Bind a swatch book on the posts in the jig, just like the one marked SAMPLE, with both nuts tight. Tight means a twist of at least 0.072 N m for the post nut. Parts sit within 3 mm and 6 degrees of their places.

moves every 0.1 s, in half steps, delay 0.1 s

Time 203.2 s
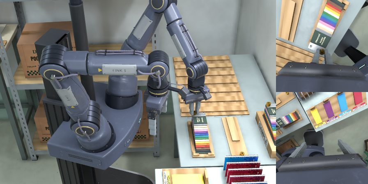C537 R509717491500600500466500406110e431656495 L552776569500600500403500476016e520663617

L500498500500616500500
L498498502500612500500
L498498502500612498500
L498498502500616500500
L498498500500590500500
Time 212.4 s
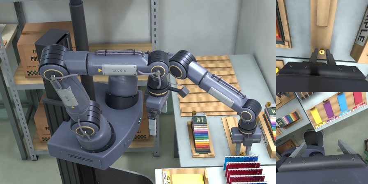C537 R509717491500600500466500406110e431656495 L597793522500600500600500500028e536707564

L498502502
hold
L500498502500500500481
hold
hold
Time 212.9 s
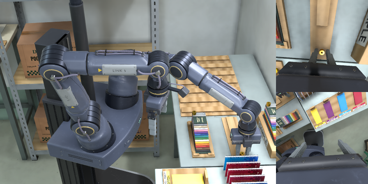C537 R509717491500600500466500406110e431656495 L597794522500600500600500499028e536708564

hold
hold
hold
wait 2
L498486502
L497472506500498500500
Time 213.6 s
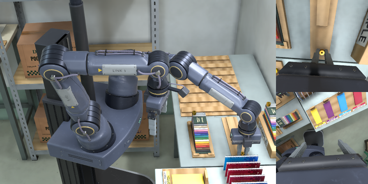C537 R509717491500600500466500406110e431656495 L597794522500600500600500499017e536708564

L489446516500496500500
L476426534500492500500
L455418561500484500500
L438424585500476500500
L428442599500472502500
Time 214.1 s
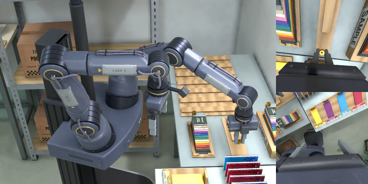C537 R509717491500600500466500406110e431656495 L593781527501600500600499504017e529691569

L422466608502472502500
L421484612502470502500
L422496606502470502500
L432504596502474500500
L446510578500480500500
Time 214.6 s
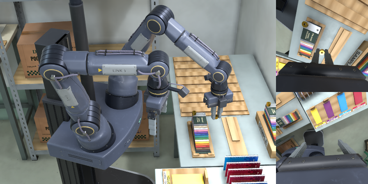C537 R509717491500600500466500406110e431656495 L571770557500600500594500533017e513666586

L465512551500486500500
L481510525502492500500
L492506511
L497504504
hold
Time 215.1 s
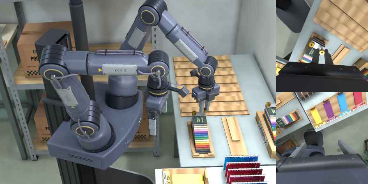C537 R509717491500600500466500406110e431656495 L563773569500600500590500544017e509662591

hold
L498498502
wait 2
L498502500498500500500
L498504500
L500506502
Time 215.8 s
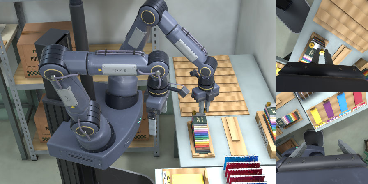C537 R509717491500600500466500406110e431656495 L563774569500600500590500544017e509662591

L500508502
L498508502
L498506502
hold
hold
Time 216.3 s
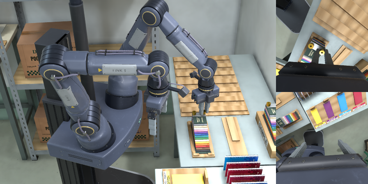C537 R509717491500600500466500406110e431656495 L563775569500600500590500544017e510663591

L498500500500534500500e511500518
L498500500500570500500
L498500502500592500500
L498500502500608500500
L498500502500612500500
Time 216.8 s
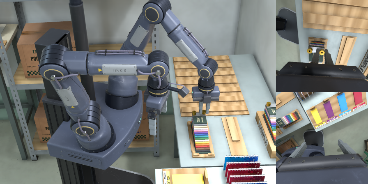C537 R509717491500600500466500406110e431656495 L563775569500600500600500490017e513663596

L498500502500612500500
L498500502500616502500
L498500502500614502500
L498500502500612500500
L498500502500612500500
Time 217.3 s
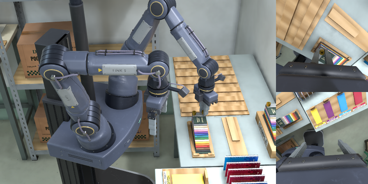C537 R509717491500600500466500406110e431656495 L563776569500600501538501407017e518663605

L498500502500612502500
L498500502500614500500
L498500502500614500500
L498500502502612500500
L500500502500612500500
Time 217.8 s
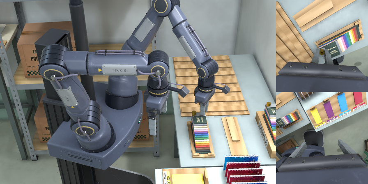C537 R509717491500600500466500406110e431656495 L563776569500600501437501422017e523665613

L500500502500614500500
L500500502502612500500
L500500502500614500500
L500500502500614500500
L500500502500616500500
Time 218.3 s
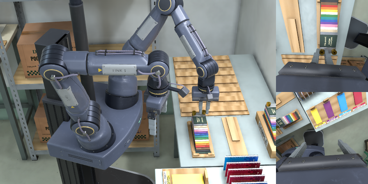C537 R509717491500600500466500406110e431656495 L563776569500600500402500517017e527668620

L500500502500616500500
L500500502500614500500
L500500502500612500500
L500500500500614500500
L500500500500614500500
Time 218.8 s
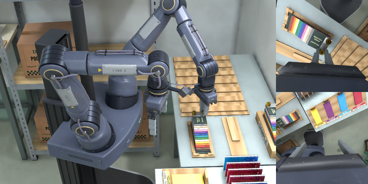C537 R509717491500600500466500406110e431656495 L563776569500600500469500595017e531673626

L500500500500612500500
L500500500500598500500
L498500500500582500500
L498500500500548498500
L498500500500516500500
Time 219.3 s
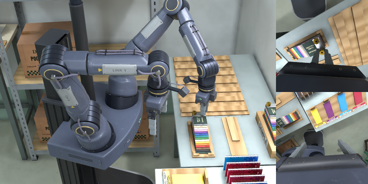C537 R509717491500600500466500406110e431656495 L563776569500600500555500584017e535677631

hold
hold
L498500500500500500510
L498500500500500500507
hold
hold
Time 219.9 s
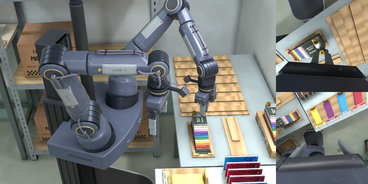C537 R509717491500600500466500406110e431656495 L563776569500600500558500582025e535677631

L500498502500494500500
L498498502500466500500
L498498502500432500500
L498498502500406500500
L500498500500392498500
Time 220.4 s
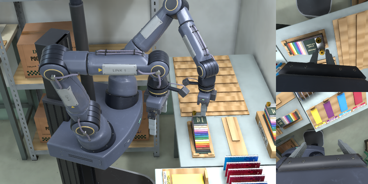C537 R509717491500600500466500406110e431656495 L563776569500600500525500597024e534676630

L498500500500388498500
L498498502500384500500
L498498502500382500500
L500498500500384500500
L498498502500386500500
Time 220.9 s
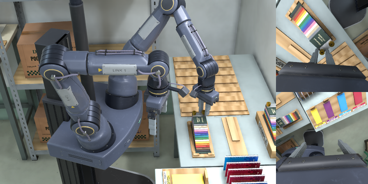C537 R509717491500600500466500406110e431656495 L563776569501600500427500568024e530671624

L498498502500384498500
L498500502500386498500e489490480
L498500502500386500500
L500498502500384500500
L500498500500384500500
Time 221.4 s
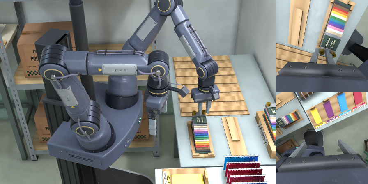C537 R509717491500600500466500406110e431656495 L563776570500600501406501467024e526668618

L498498500498384500500
L498500502500386500500
L498498502500388500500
L498498500500384500500
L498498502500384500500
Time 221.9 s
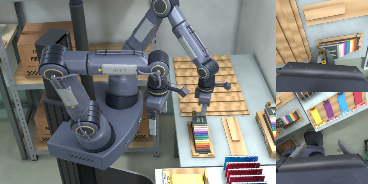C537 R509717491500600500466500406110e431656495 L563776569500600501485501401024e522665611

L498500502500384500500
L498500502500386500500
L498500500500386500500
L498498500500386498500
L498498502500386498500
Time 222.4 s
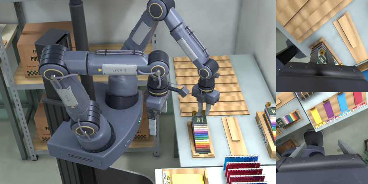C537 R509717491500600500466500406110e431656495 L563776569499600500581501441024e517663603

L498498502500384500500
L500500502500386500500
L500498500500384500500
L498498500500386500500
L498498502500402498500
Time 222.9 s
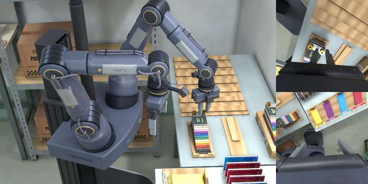C537 R509717491500600500466500406110e431656495 L563776569499600500589501546024e511663592

L498500502500420498485
L500500502500452500500
L500500502500484500500
hold
hold
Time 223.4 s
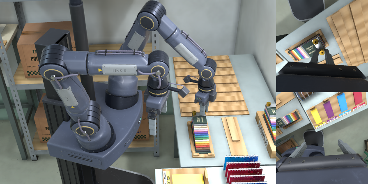C537 R509717491500600500466500406110e431656495 L563776569500600500557500582021e507664585

hold
L498498502500506500500
L498498502500534500500
L498498502500568500500
L498498502500592500500
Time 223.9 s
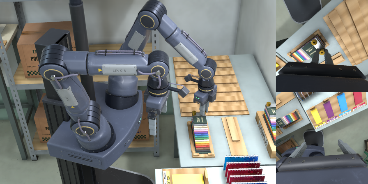C537 R509717491500600500466500406110e431656495 L563776569500600500571500571017e508663587

L498498502500608500500
L500498502500614500500
L500498502500616500500
L500498502500614500500
L498498502500616502500
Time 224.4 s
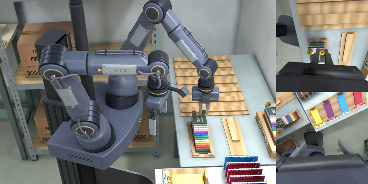C537 R509717491500600500466500406110e431656495 L563776569500600500597500475017e513663597

L498498502500612502500
L498498502500614500500
L498498502500614500500
L500498502500614502500
L500498502502616500500
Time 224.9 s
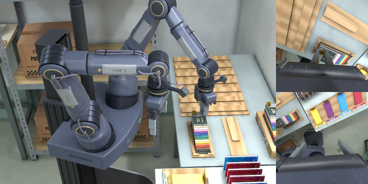C537 R509717491500600500466500406110e431656495 L563776569500600500524500403017e519663606

L498498502500616500500
L498498502500616500500
L500498502502614500500
L500498502502614500500
L500498502500614500500
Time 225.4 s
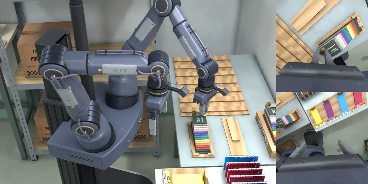C537 R509717491500600500466500406110e431656495 L563776569500600501424501435017e523666614

L500498502500614500500
L498498502500614500500
L498498502500616500500
L498498500500614500500
L498498500500616500500
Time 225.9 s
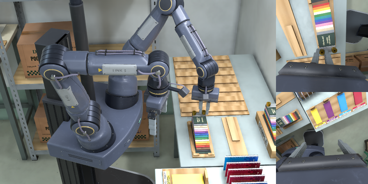C537 R509717491500600500466500406110e431656495 L563776569501600500407500536017e528669620

L498498500500616500500
L498498502500618500500
L498498502500616500500
L498498502500616500500
L498498500500612500500
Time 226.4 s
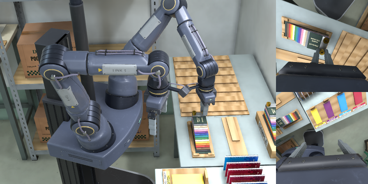C537 R509717491500600500466500406110e431656495 L563776569501600500490500599017e532673627

L498498500500600500500
L498498502500582500500
L498498502500550500500
hold
hold
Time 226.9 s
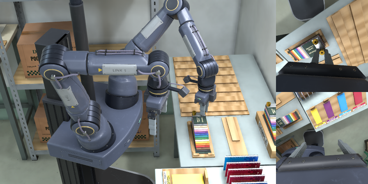C537 R509717491500600500466500406110e431656495 L563776569500600499557500582017e535677631

hold
L498498500500500500510
L498498500500500500507
hold
hold
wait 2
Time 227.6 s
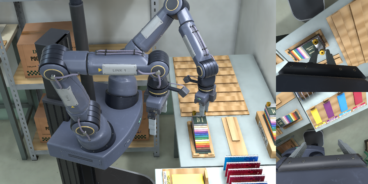C537 R509717491500600500466500406110e431656495 L563776569500600499557500582024e535677631

L500498502500482500500
L500498502500450500500
L498498502500418500500
L498500502500398500500
L498500500500388500500
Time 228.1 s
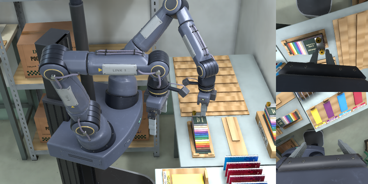C537 R509717491500600500466500406110e431656495 L563776569500600499525500597024e534675629

L500498500500386500500
L500498502500384500500
L498498502500386498500
L498498502500384500500
L498498500500384500500
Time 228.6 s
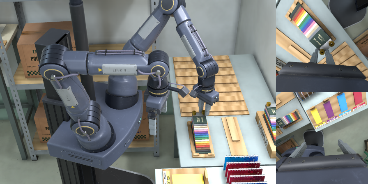C537 R509717491500600500466500406110e431656495 L563776569501600500427501569024e529670623

L498500502500384500500
L498498502500384500500
L498498502500384500500
L498498500500386500500
L498500500500384500500
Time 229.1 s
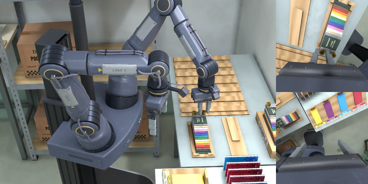C537 R509717491500600500466500406110e431656495 L563776570500600501406501467024e525667616

L500500500500386500500
L500498502500386500500
L498498502500384500500
L498500502500386500500
L498500502500384500500
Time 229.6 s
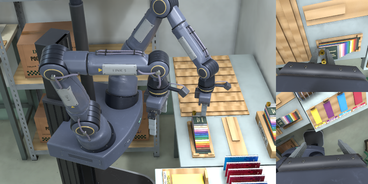C537 R509717491500600500466500406110e431656495 L563776569500600501486501401024e521664609

L498498500500386500500e486496475
L498498500500388500500
L498500502500386500500
L498500502500384498500
L498498502500384498500
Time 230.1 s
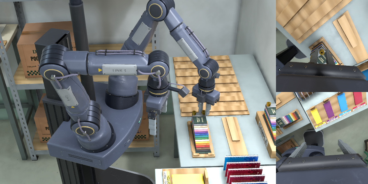C537 R509717491500600500466500406110e431656495 L563776569499600500581501441024e516663601

L498498502500384500500
L500498500500384500500
L500500500500384500500
L500498502500392500500
L498500502500406500500
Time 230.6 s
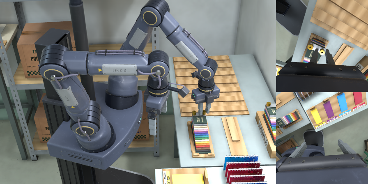C537 R509717491500600500466500406110e431656495 L563776569500600500589501545024e510663590

L498500502500436498485
L498498502500470498500
hold
L500500502500500500500
hold
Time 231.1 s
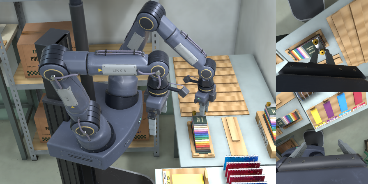C537 R509717491500600500466500406110e431656495 L563776569501600500557500582024e507664585

hold
L500500502500518500500
L498500502500552500500
L498500502500582500500
L498500502500602502500
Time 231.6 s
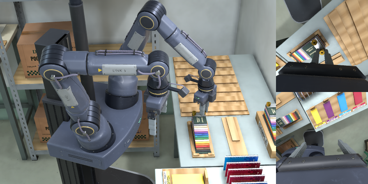C537 R509717491500600500466500406110e431656495 L563776569500600500570500571017e508664587

L498500502500612502500
L498500502500614500500
L498500502500614500500
L498500502500614502500
L498500502500614502500
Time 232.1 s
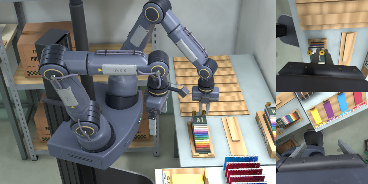C537 R509717491500600500466500406110e431656495 L563776569500600500597500476017e513663597

L498500502500614500500
L498500502500616500500
L498500502500614502500
L498500502502616500500
L498500502502616500500
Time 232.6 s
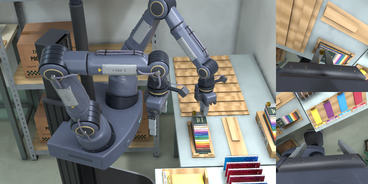C537 R509717491500600500466500406110e431656495 L563776569500600500524500403017e519664606

L500500502500616500500
L500500502500614500500
L500500502502616500500
L500500502502616500500
L500500502500614500500
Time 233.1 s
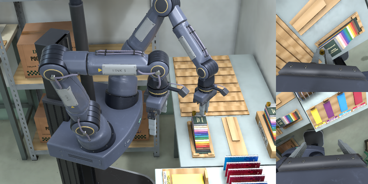C537 R509717491500600500466500406110e431656495 L563776569500600501424501435017e524666614

L500500502500616500500
L500500502500614500500
L500500502500616500500
L498500502500614500500
L498500502500616500500
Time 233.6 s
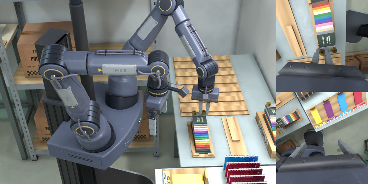C537 R509717491500600500466500406110e431656495 L563776569501600500407500536017e528669621

L500500502500616500500
L500500502500616500500
L500500500500616500500
L498500500500612500500
L498500500500606500500
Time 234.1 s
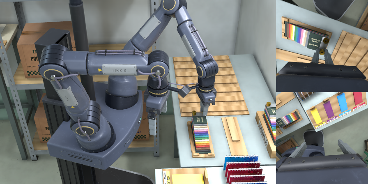C537 R509717491500600500466500406110e431656495 L563776569500600500490500599017e532674627

L498500502500592500500
L498500502500566500500
L498500500500532500500
hold
hold
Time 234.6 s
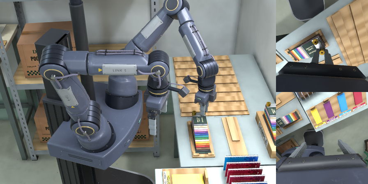C537 R509717491500600500466500406110e431656495 L563776569500600499557500582017e535677631

L498500500500500500510
L498500500500500500507
hold
hold
L500498502500494500500
L500498502500466500500
